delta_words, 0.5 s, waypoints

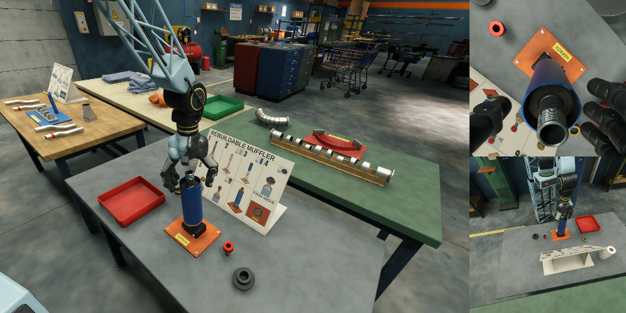R -120 453 547, -1 100 -1, -100 -1 -2, 87, tips 0 -56 176, 30 55 178, 0 54 178, -30 54 178. Base. Camera 702, 2 54 84, 100 -4 0

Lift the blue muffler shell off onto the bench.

R down 16 near 1 tipaway 0 close 21t500512500i500487500m500487500r500487500 B500500500
